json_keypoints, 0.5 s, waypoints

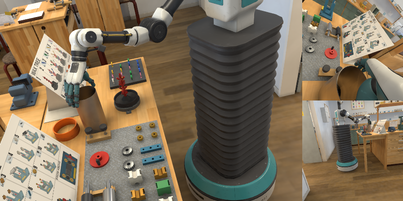R 675 -116 1024, 0 0 -100, 81 59 0, 96, tips 15 -21 118, 21 116 119, 4 114 122, -13 113 118, -27 104 102. Base. Camera 864 859 1657, -35 -72 -60, -83 54 -16
{"arm": {"points": [675.1, -116.8, 1143.8, 628.0, -150.2, 1023.7, 722.0, -82.3, 1023.8], "thumb": [15.3, -20.7, 118.0], "index": [21.3, 115.9, 119.0], "middle": [3.9, 113.6, 121.6], "ring": [-12.7, 113.1, 118.2], "little": [-26.8, 103.9, 102.3]}, "base": [0.0, 0.0, 0.000]}

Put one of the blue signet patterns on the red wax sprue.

{"arm": {"points": [687.3, -133.1, 1232.1, 640.1, -166.5, 1112.0, 734.1, -98.5, 1112.2], "thumb": [14.6, -19.7, 118.9], "index": [21.3, 113.2, 119.9], "middle": [3.9, 113.9, 121.3], "ring": [-12.6, 114.7, 117.5], "little": [-28.0, 110.9, 97.4]}}
